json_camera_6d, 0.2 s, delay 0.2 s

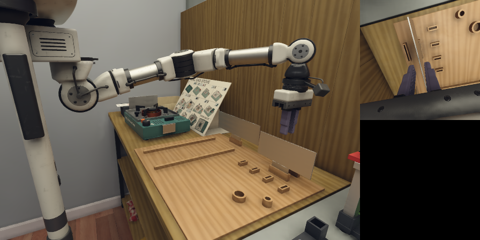R 327 29 593, -1 96 29, -90 12 -42, 19. Base. Camera 1217, 1 -96 -29
{"arm": {"position": [0.327, 0.029, 0.593], "rotation": [0.433, 0.265, -0.862, -0.901, 0.115, -0.417], "gripper": 0.019}, "base": [0.000, 0.000, 0.000]}

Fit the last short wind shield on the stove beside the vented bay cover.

{"arm": {"position": [0.327, 0.036, 0.596], "rotation": [0.428, 0.265, -0.864, -0.904, 0.113, -0.413], "gripper": 0.019}, "base": [0.000, 0.000, 0.000]}
